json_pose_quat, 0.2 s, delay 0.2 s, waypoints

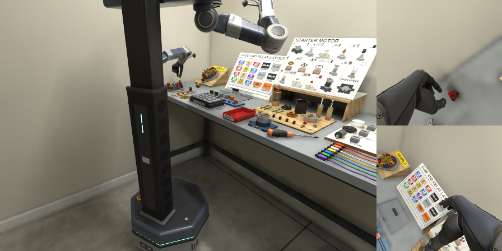R 463 -372 1237, 0 0 -100, 100 0 0, 96, tips 15 -12 123, 21 106 124, 4 106 125, -13 107 122, -28 104 102. L 628 294 941, 3 6 -100, -42 -90 -7, 7, tips 15 -31 125, 15 -63 126, 7 -43 74, -10 -40 66, -21 -39 60. Base. Camera -862 -655 1267, 79 46 -40, 50 -87 -1
{"right": {"position": [0.463, -0.372, 1.237], "rotation": [0.001, -0.707, -0.707, 0.000], "gripper": 0.096, "thumb": [0.015, -0.012, 0.123], "index": [0.021, 0.106, 0.124], "middle": [0.004, 0.106, 0.125], "ring": [-0.013, 0.107, 0.122], "little": [-0.028, 0.104, 0.102]}, "left": {"position": [0.628, 0.294, 0.941], "rotation": [0.034, -0.976, 0.216, -0.005], "gripper": 0.007, "thumb": [0.015, -0.031, 0.125], "index": [0.015, -0.063, 0.126], "middle": [0.007, -0.043, 0.074], "ring": [-0.010, -0.040, 0.066], "little": [-0.021, -0.039, 0.060]}, "base": [0.000, 0.000, 0.000]}

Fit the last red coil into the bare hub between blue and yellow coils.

{"right": {"position": [0.462, -0.372, 1.237]}, "left": {"position": [0.645, 0.297, 0.934], "rotation": [0.034, -0.980, 0.194, -0.004], "thumb": [0.015, -0.031, 0.124], "index": [0.015, -0.062, 0.126], "middle": [0.006, -0.043, 0.074], "ring": [-0.010, -0.041, 0.066], "little": [-0.021, -0.040, 0.058]}}
